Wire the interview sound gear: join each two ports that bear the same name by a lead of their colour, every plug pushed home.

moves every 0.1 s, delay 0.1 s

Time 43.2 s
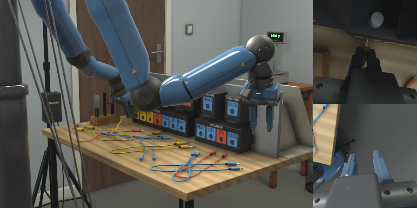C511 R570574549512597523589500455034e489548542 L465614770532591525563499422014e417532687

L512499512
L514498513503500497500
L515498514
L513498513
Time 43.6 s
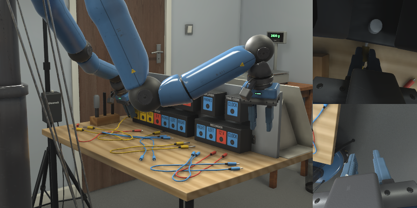C511 R569574549512597523589500455034e489548542 L467614772533591525563499422014e419529691

L509498509503500497500
L504499504
L499499500502500499500
L499499499
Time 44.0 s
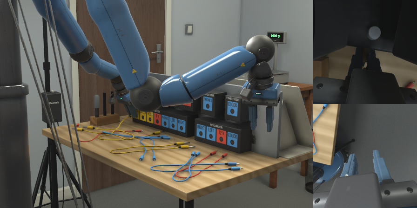C511 R570574549512597523589500455034e489548542 L468614773533591526563499422013e420528691

hold
hold
hold
L500500500501500499513
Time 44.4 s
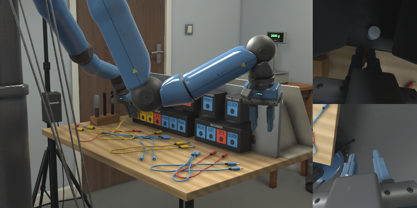C511 R570574549512597523589500455034e489548542 L468614773533591526563500422013e419530690

hold
hold
L499500499500500499500
hold
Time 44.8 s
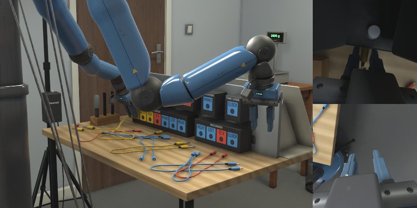C511 R570574549512597523589500455034e489548542 L468614772533591527563500422026e419530689

hold
L499498500
L496489497
L493481493500501500500
